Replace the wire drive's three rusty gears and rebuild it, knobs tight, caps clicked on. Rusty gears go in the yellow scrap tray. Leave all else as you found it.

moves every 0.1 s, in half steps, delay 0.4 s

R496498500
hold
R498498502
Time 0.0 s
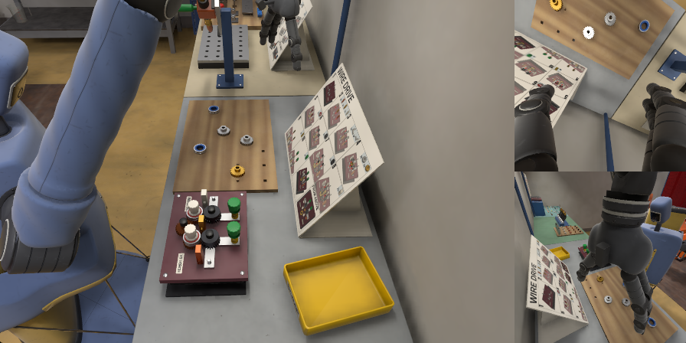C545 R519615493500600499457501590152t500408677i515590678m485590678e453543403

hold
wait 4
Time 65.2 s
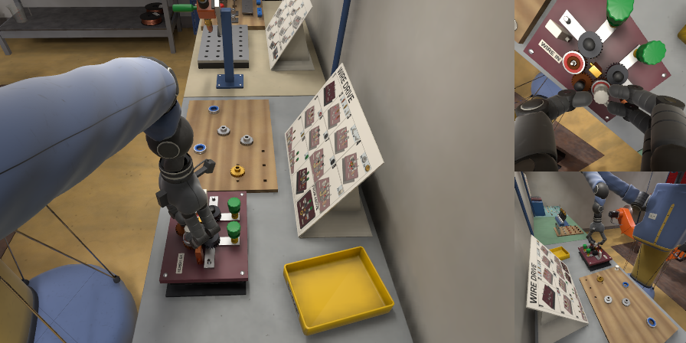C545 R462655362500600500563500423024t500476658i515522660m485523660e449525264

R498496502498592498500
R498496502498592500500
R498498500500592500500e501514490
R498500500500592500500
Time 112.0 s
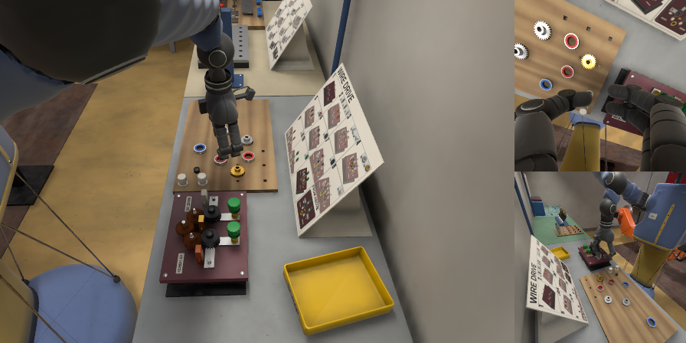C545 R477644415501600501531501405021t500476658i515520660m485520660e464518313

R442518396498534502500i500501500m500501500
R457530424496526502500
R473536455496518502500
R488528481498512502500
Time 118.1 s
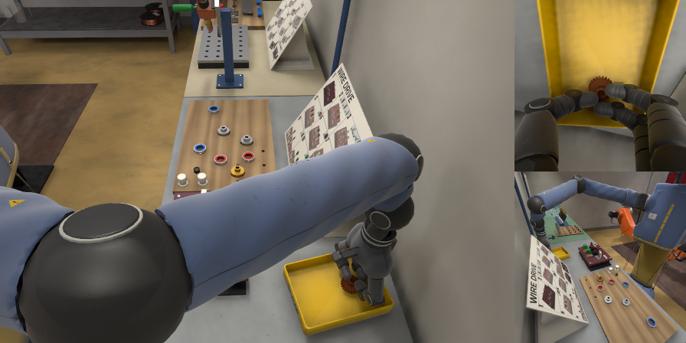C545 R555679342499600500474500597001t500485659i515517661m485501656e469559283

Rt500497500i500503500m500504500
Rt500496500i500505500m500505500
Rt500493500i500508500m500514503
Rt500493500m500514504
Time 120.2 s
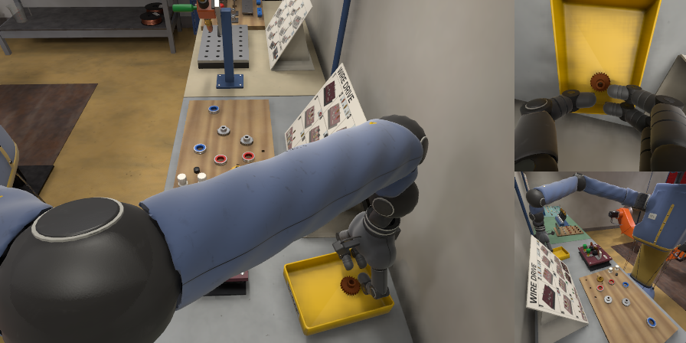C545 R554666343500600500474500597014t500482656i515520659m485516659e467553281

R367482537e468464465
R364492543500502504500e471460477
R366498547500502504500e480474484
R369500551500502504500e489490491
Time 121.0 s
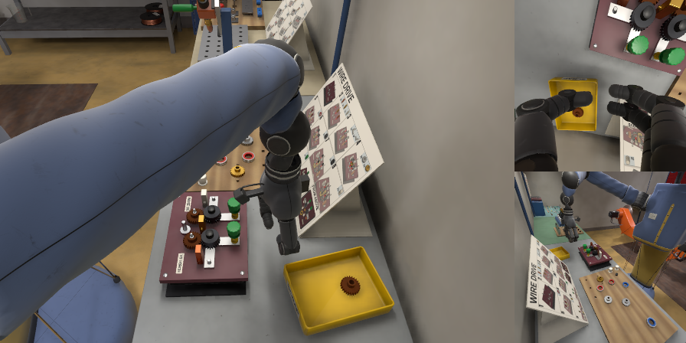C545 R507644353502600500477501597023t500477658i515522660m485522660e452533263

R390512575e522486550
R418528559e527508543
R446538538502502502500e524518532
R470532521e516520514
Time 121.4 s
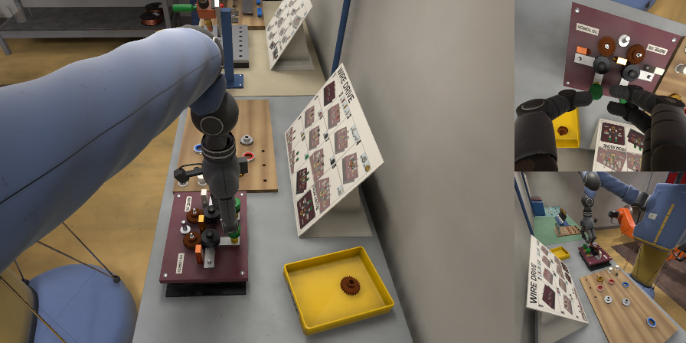C545 R479645366502600499479501598023t500477658i515522660m485522660e451527267

R489516507
hold
R496500502500500502500
hold
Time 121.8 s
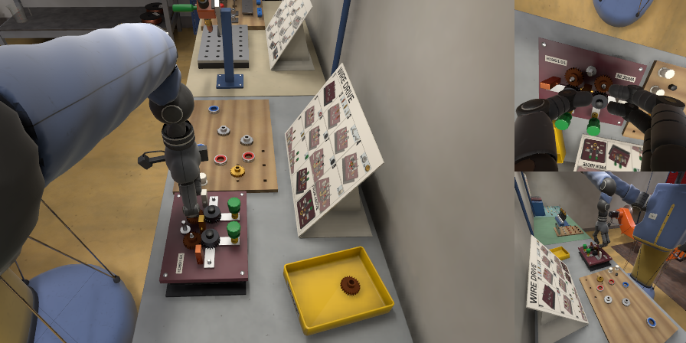C545 R461650378501600499480501598023t500477658i515522660m485522660e456525278

hold
hold
hold
R496508502
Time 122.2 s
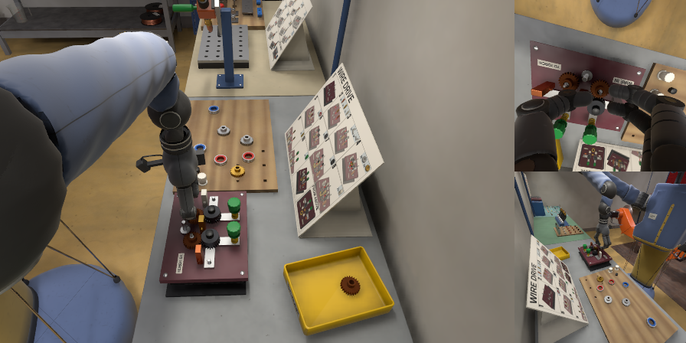C545 R460653379500600500480500598023t500477658i515522660m485522660e457527279

R496520504
R498530504
R500532502
R498532500
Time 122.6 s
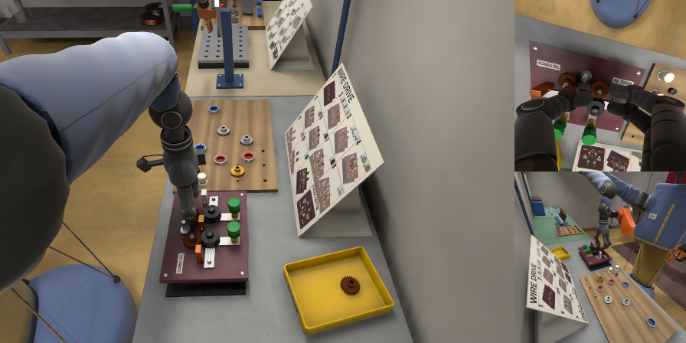C545 R460653379500600500480500598023t500477658i515522660m485522660e457527279

R496528500
R496518500
R498508500t500505500i500496500m500496500
Ri500495500m500495500
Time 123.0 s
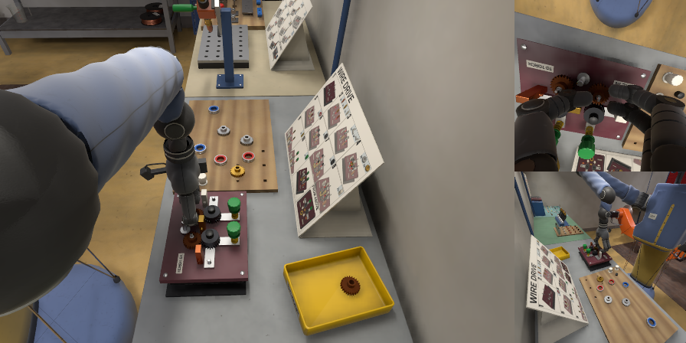C545 R460660379499600500480500598023t500477658i515522660m485522660e460531280

R498500500t500500501i500495500
Rt500498500i500495500m500495500
Rt500501499i500499499m500498499
Rt500509496i500495497m500494497
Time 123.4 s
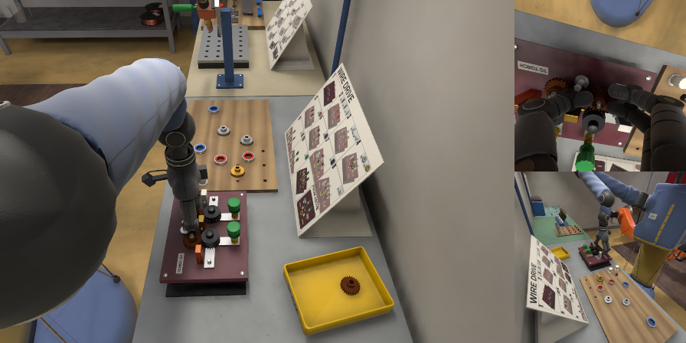C545 R460664379500600500480500598019t500479659i515520660m485520660e461534281

Rt500515492i500491495m500490495
Rt500516491i500490494m500489494
Rt500516491i500492496m500486493
Rt500516491m500484493
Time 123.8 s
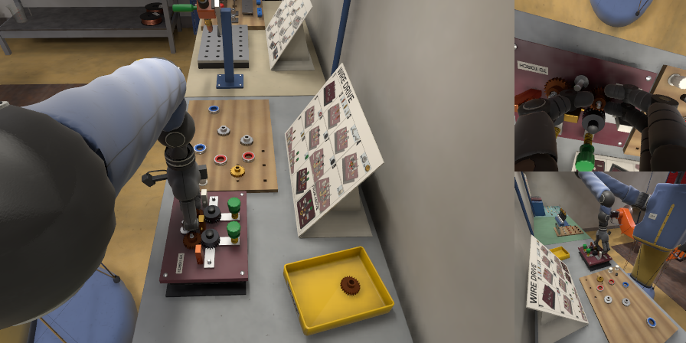C545 R460664379500600500480500598015t500479658i515515659m485517660e461534281

Ri500497500
Rt500515492i500500502m500484494
Rt500513492i500501502m500486494
Rt500511494i500502502m500487495
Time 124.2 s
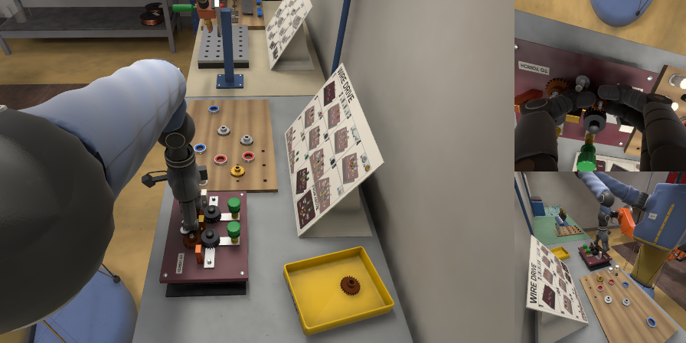C545 R460664379500600500480500598008t500482658i515505653m485518660e461534280

Rt500510495i500503502m500489496
Rt500508495i500504502m500490496
Rt500507496
Rt500506496i500503501m500491497
R498486504e496490498
R498470502t500508496i500501500m500491496
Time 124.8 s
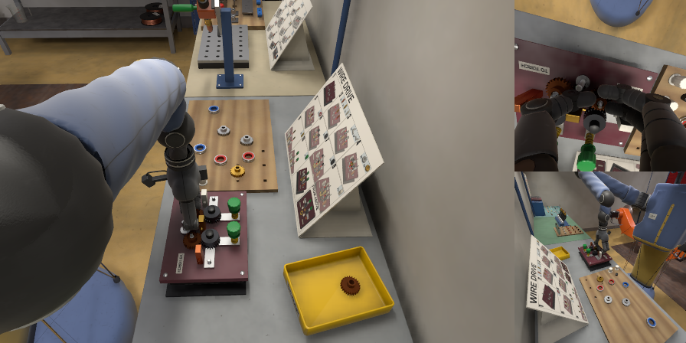C545 R460664379500600500480500598008t500482659i515506656m485518660e461534280

R496452502i500499500
R498440502t500510495m500489495
R512434497e478468480
R529436487500498500500t500506497i500501501m500491496e473468473
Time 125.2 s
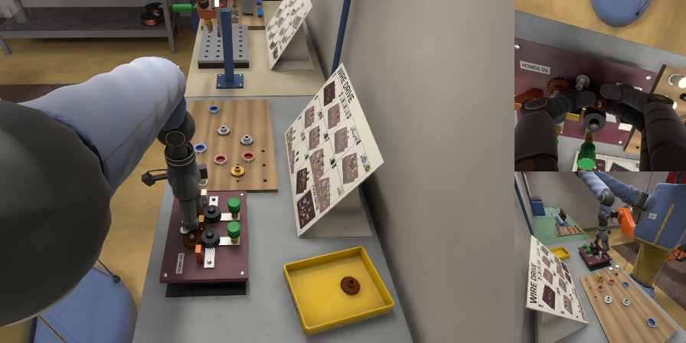C545 R460662379500600500480500598010t500481659i515509657m485518661e461533280

R563450469t500506497
R593466453500498500500t500507496
R611482446i500500499m500490495
R614492443e491510477
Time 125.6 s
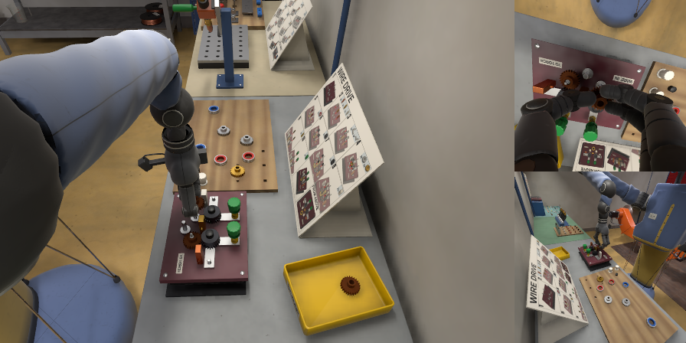C545 R462650378500600500480500598009t500482659i515508657m485518661e457527278

R614496443498498498500t500507497e496508486
R613496445e501510492
R613496445500498496500e504512500
R614498443500498496500e509512507
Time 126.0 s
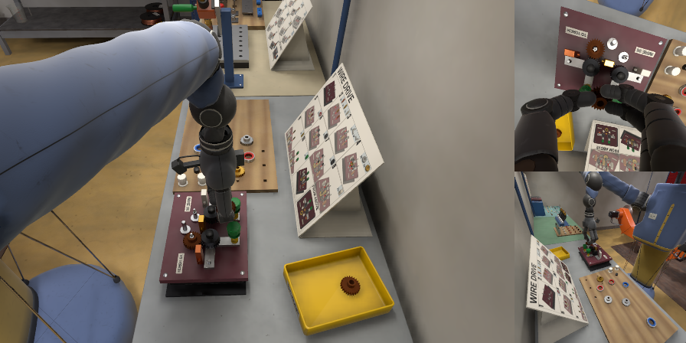C545 R484644368499600501479499598009t500482659i515509657m485518661e452526269

R614504443498498496500e516516514
R612514443498498496500e523520524
R607534448e525524527
R595554453500498496500
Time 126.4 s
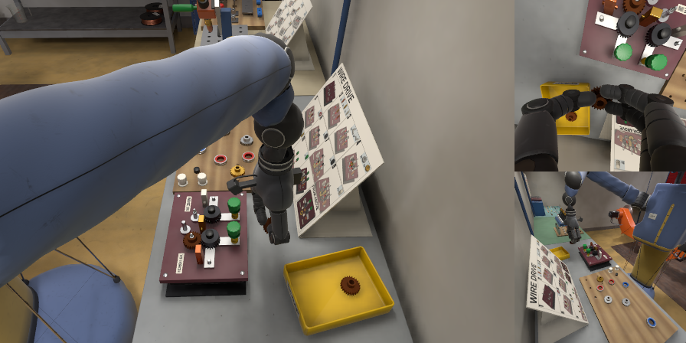C545 R509644355499600501477499597009t500482659i515509657m485518661e452528267

R571580466
R544596477498498496500
R519590490e525572503
R504572500e518566496
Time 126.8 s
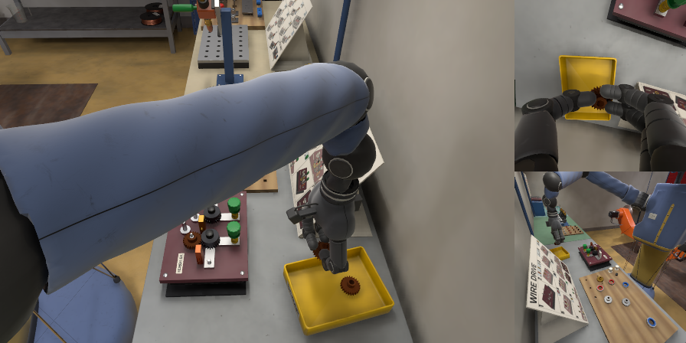C545 R534650343499600501476499597009t500482659i515509657m485518661e456531272

R496560502
R496550504
R496532502
R496516502t500505498i500500501m500492497e506530497
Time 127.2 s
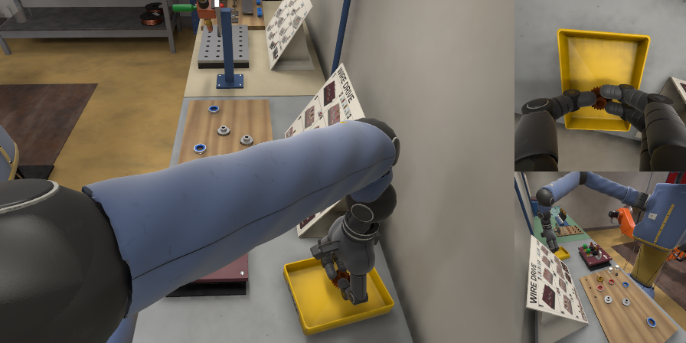C545 R543670339499600500475500597009t500482659i515509657m485518661e462543275

R498516502t500502499i500500501m500497500
Rt500500501i500501500m500501502
Rt500498501i500502499m500502502
Rt500496501i500504499m500504502
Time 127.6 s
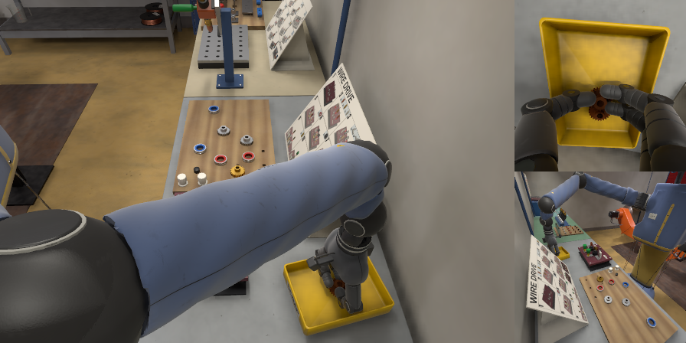C545 R543678339500600500475500597009t500482659i515509657m485518660e464550275

Rt500495501i500505500m500506502
Rt500494502i500509502m500508503
Ri500508502m500509504
Rt500496501i500506502m500510505
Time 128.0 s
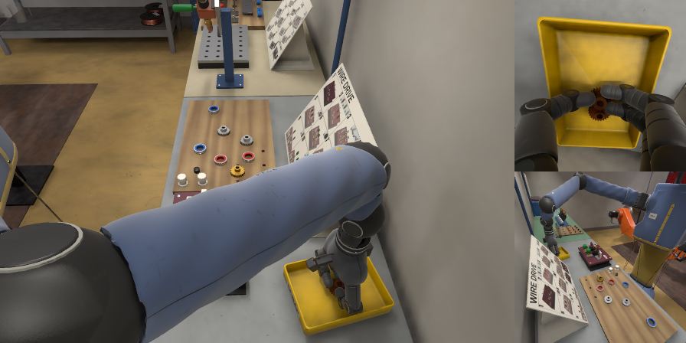C545 R543678339501600500475500597011t500481658i515510657m485518658e464552274

Rm500510506
Ri500502501m500511507
Rt500497502m500511508
Ri500501501m500512508
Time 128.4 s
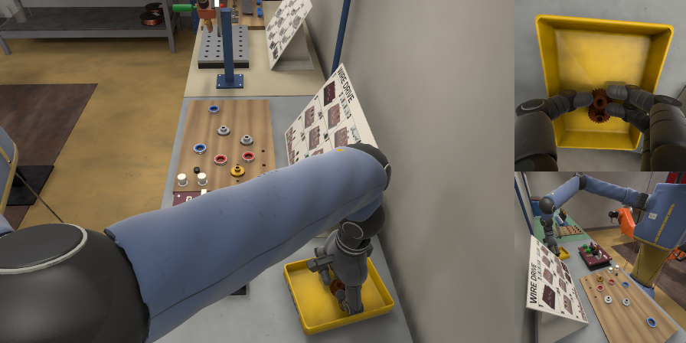C545 R543679339501600500475500597019t500477658i515519658m485519656e464553274

Rt500498502m500512508
Rm500513508
Rt500499502m500513508
Rm500512508
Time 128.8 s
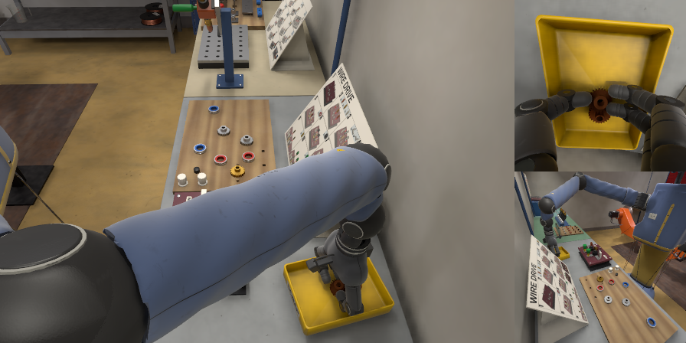C545 R543679339501600500475500597023t500475658i515521659m485521657e464553274

Rm500512508
R496508502
R496494502
R496474502498496502500t500498502
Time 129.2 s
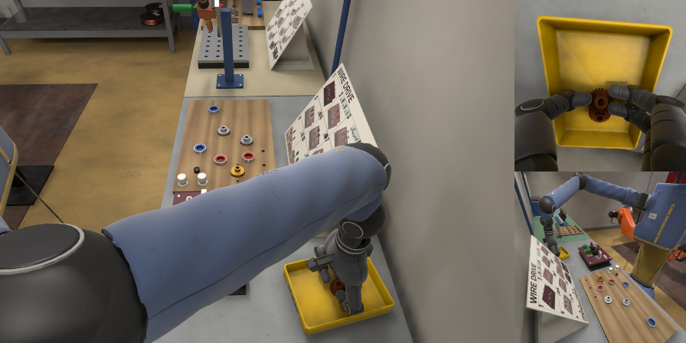C545 R543679339501600501475500597024t500476658i515522660m485523659e464553274

R494438503498482502500t500501500m500499500
R489404505500466500500m500490495
R473390509500442500500t500502499m500489495e480434498
R455394513498422500500m500493496e475428497
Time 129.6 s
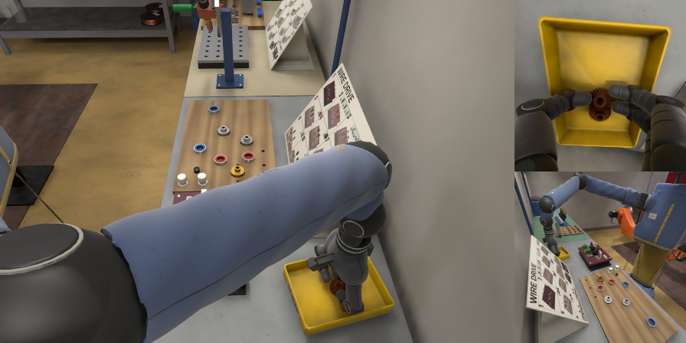C545 R543678339501600500474500597030t500475660i515522660m485532666e463552274

R434412519498414500500e470438487
R414434524498414502500e470452479
R399456529500414502500e469460475
R391472534500412502500e471466477
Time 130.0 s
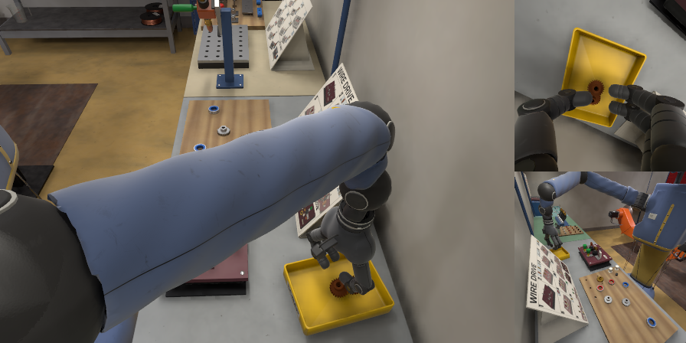C545 R539658340501600500443500582024t500476659i515522660m485524662e460542272

R387486533498412502500e478478482
R387494533498412502500e480484482
R387498535500414502500e482486484
R387500535500414504500e485486488
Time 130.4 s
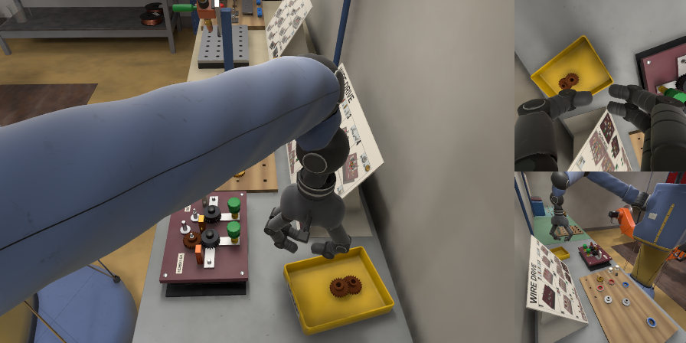C545 R520645345501600500405501530023t500477659i515522660m485522660e452529266

R387498535500412504500e487486491
R385500535500412502500e489488495
R387504535500412502500e494490499
R391512532500414504500e506514497
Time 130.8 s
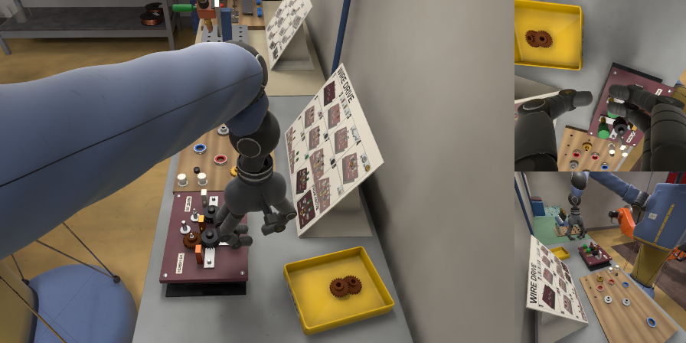C545 R496644352502600500407501464023t500477659i515522660m485522660e446523262

R414526526500426504500e518536496
R442540519500442502500e522538500
R469532511500464502500
R487516506500484502500
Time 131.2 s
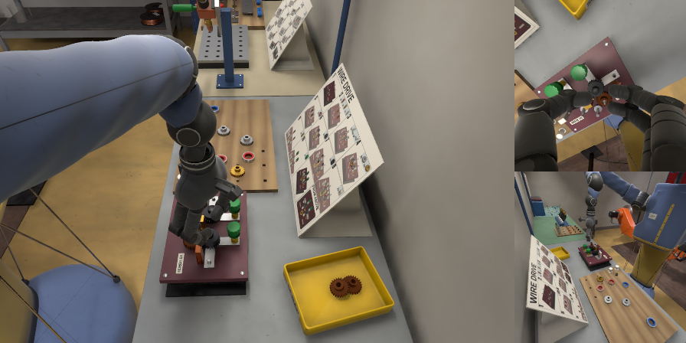C545 R471645359501600500450500414023t500477659i515522660m485522660e444519261

R494504503502494502500
hold
hold
R496510504
